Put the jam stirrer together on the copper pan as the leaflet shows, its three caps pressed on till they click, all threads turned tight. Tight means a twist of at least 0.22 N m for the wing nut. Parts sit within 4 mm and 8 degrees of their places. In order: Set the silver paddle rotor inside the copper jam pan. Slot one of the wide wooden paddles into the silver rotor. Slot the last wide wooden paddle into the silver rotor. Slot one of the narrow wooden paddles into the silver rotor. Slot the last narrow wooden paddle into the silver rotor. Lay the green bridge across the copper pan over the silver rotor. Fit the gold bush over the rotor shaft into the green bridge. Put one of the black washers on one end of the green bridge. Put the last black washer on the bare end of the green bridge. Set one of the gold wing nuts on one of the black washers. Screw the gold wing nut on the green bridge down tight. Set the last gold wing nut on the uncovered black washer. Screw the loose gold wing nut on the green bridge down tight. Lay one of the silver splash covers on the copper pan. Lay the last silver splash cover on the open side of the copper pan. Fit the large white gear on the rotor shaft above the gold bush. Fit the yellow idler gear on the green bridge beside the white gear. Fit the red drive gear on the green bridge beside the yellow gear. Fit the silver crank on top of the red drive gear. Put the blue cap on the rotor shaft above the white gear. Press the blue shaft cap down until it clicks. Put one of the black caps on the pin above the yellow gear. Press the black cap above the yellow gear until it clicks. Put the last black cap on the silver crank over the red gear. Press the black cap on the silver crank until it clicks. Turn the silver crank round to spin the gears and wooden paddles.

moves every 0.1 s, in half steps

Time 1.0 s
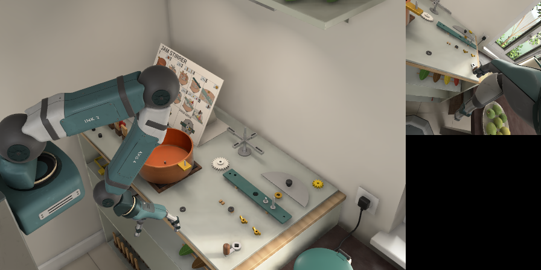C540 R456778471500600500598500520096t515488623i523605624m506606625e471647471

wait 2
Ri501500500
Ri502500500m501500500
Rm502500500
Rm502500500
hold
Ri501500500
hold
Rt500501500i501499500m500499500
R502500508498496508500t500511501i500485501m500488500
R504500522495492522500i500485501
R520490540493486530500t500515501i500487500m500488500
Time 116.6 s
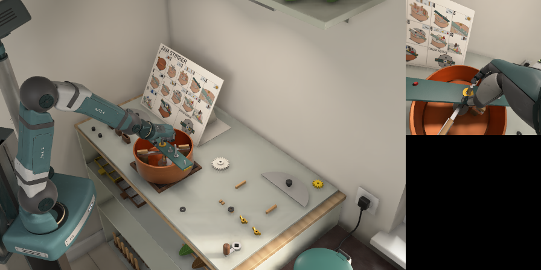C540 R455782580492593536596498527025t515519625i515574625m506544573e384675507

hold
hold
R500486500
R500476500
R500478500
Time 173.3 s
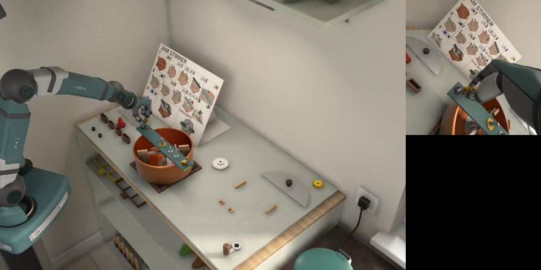C540 R435775605503600502569496572003t515532625i516557625m506545563e363679525

R483512518
R487518516501498503500
R494518506
R498516499
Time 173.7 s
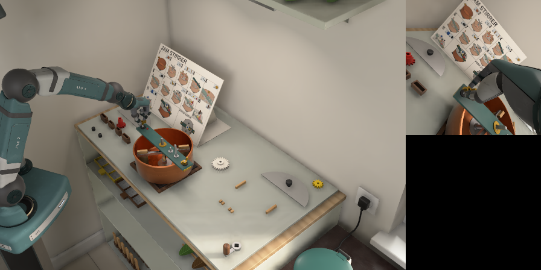C540 R433778607501600503569497573003t515532625i516557625m506545563e364680527

R498516499
R500510500
hold
R500500500
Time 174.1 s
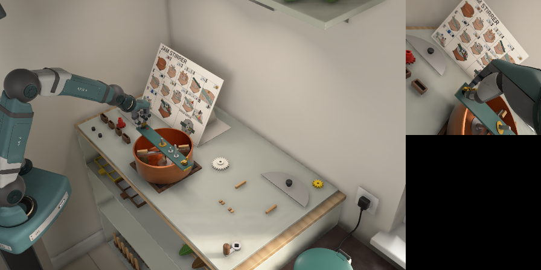C540 R432780607501600503569497573003t515532625i516557625m506545563e365680528

hold
Rt502511497i502491497
Rt501504499i501497499
Rt500499500i500501500
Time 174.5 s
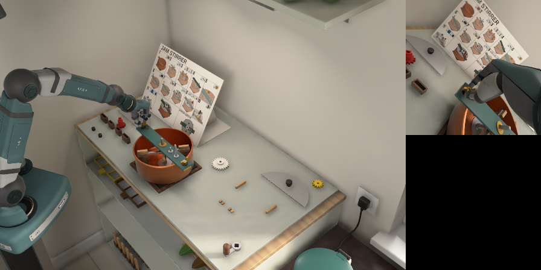C540 R432780607501600503569497573004t515532625i516557625m506545563e365680528

Rt500497500i499503500
Rt500495500i499505500
Rt501484499i499519499m500499505
Rt501479499i499524500m500499504
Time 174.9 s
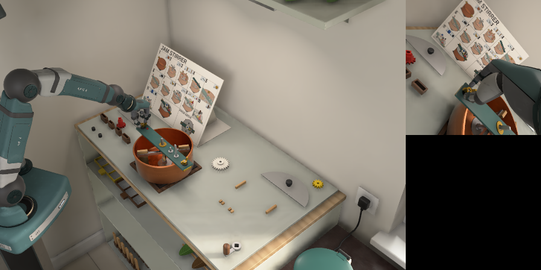C540 R432780608501600503569497573013t515526625i516564625m506545563e365680528

Rt501484500i500519500m500499508
Rt500492500m500499507
Rm500500506
Ri500501500m500500504
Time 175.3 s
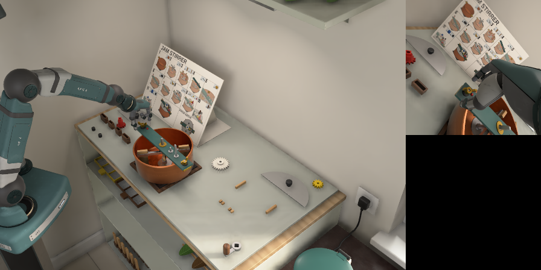C540 R432780608501600503569497573037t515510624i515582625m506543572e365680528

hold
R499500497
R491500484498500499500
R482502470497498501500
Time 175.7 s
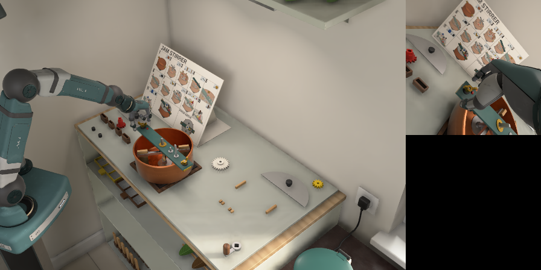C540 R431780606501600502568498573038t515510624i515583625m506543574e364680527

R485500465497500501500
R495500466498502499500
R495500468
R486500470500502500500
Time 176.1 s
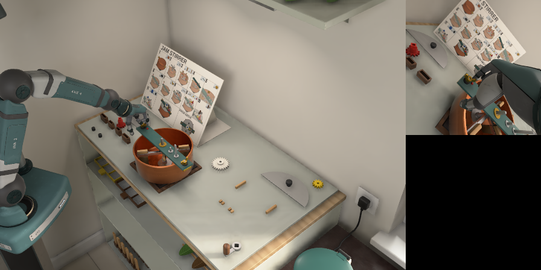C540 R430780600502600501569498572039t515510624i516585625m506543574e362678523

R476500476
R472500485499498502500i499495500
R470500497499496502500
R470500509500494500500i501492500
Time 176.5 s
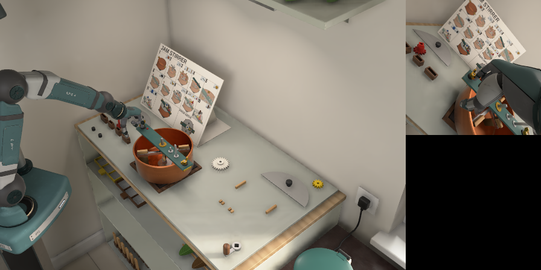C540 R424780597501600501568498573039t515510624i513586625m506543574e359676520

R476500524500492500500
R483500532500492500500i503494500
R495500536500494500500i502498500
R507500533i502501501
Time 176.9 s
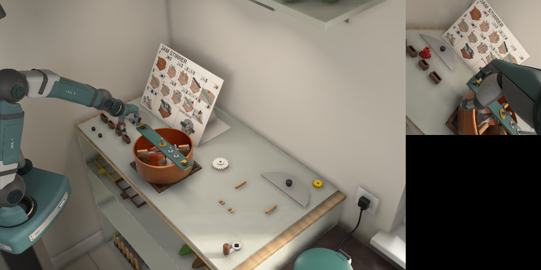C540 R422780602501600502565498576035t515510624i515577625m506543574e359677522

R519500528i501504501
R526500519500502500500i501506501
R531500505500504500500i500507500
R530500491500506500500i500507500
